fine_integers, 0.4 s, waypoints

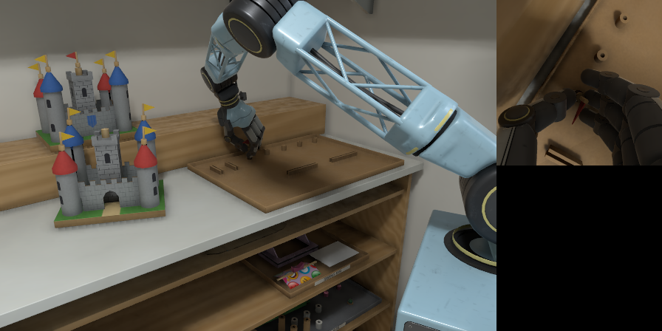R 768 -402 49, -8 -45 -89, -99 -8 13, 9, tips 0 -16 175, 30 10 177, 0 16 178, -30 11 177. Camera 115 728 455, 47 -81 -34, -87 -50 -2
76828,-40165,4905,20290,-18146,3448,852,0,-1579,17485,3034,1032,17697,0,1603,17842,-3034,1111,17682

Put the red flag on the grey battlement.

76966,-39662,9747,21090,-17331,3693,0,0,-1098,17298,3034,1008,17698,0,969,17644,-3034,1033,17650
